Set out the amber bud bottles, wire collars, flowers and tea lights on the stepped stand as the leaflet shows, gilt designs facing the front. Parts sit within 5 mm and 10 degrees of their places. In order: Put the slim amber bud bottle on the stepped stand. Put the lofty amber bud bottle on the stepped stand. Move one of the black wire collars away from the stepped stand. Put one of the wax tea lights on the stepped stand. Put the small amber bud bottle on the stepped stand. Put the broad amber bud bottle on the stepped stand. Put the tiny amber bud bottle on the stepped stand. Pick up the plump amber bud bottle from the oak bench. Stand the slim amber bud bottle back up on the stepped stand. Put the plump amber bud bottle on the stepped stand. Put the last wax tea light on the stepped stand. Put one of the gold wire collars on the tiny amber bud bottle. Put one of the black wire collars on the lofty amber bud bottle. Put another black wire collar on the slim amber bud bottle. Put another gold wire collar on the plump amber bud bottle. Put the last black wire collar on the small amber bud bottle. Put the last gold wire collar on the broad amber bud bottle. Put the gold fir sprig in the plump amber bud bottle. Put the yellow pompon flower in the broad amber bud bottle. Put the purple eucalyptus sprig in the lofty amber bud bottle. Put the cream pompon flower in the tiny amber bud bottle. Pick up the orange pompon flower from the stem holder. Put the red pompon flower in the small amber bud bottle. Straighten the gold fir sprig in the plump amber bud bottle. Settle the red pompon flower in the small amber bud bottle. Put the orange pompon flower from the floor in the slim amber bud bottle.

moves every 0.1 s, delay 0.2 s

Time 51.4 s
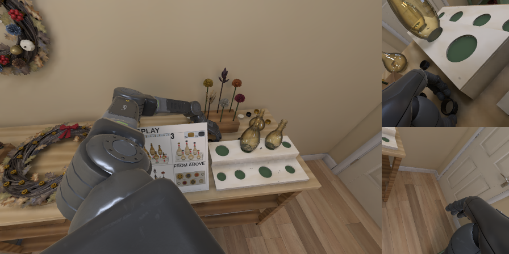C546 R629599187500600500566500575096t515488623i521606624m504606625r487607622l472604602e567573111 L527666382500600500401500515030t515474623i523429625m506429625r490460565l479460559e450579349 E553546

Lt502478494i499508498m500508497r500499498l500499498
Lt504467487i498513496m500513494r500500497l501500497
Lt503470488r500500497l501499497
Lt503472489i498516495m499516494r500500497l501499497
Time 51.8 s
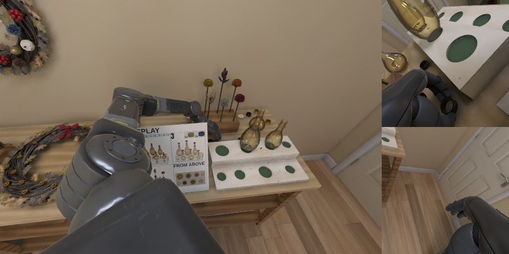C546 R629599187500600500566500575096t515488623i521606624m504606625r487607622l472604602e567573111 L527666383500600500401500515026t515472624i524431625m506431625r490459565l478461558e450579349 E553546

L501500500t502475491i498516496m500515495r500500497l501500498
Lt502478492i498514496m500514495r500500497l500500498
Lt501481494i498511498m500511497r500500497l500500498
L500500500t500486496i498508498m500508497l500500498
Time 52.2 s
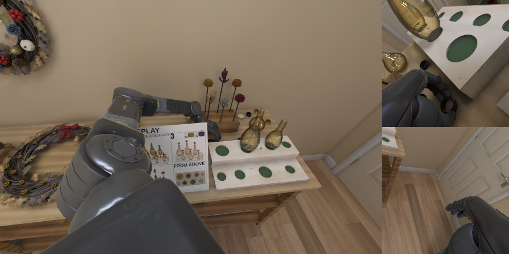C546 R629599187500600500566500575096t515488623i521606624m504606625r487607622l472604602e567573111 L527666383500600500401500515024t516471623i524432625m506432625r490460561l479460555e450579349 E553546

Lt499490498i499506499m500506499r500499497l500499498
Lt499493498i499504499m501504499l500499498
Lt499495499i499503499m501503499
L499501500r499499499l500499499
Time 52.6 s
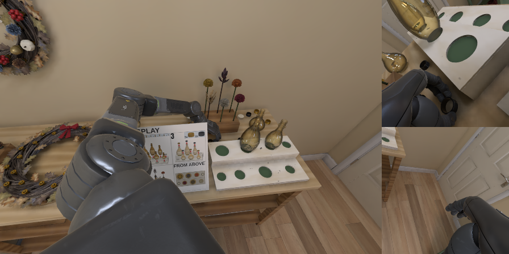C546 R629599187500600500566500575096t515488623i521606624m504606625r487607622l472604602e567573111 L527666383500600500401500515026t516472624i524432625m506432625r490459558l479460553e450579349 E553546

Lt500492498i499504499m500504498
Lt501486496i499506499m500507498r499498499
Lt501483495i499508498m500509497
Lt502480494i499510498m500510497
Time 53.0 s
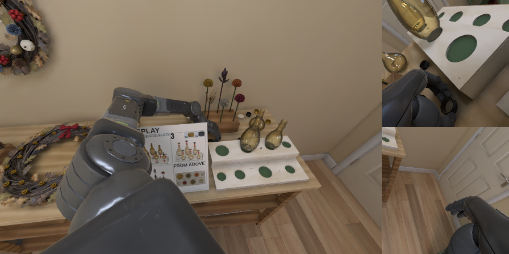C546 R629599187500600500566500575096t515488623i521606624m504606625r487607622l472604602e567573111 L526666383500600500401500515027t515473624i523431625m506431625r490458557l478459551e450579349 E553546

L501494500e500493502
L501482500
L498468501500503500500t501482495
L492461501500507500500t501484495i499508498m500508497
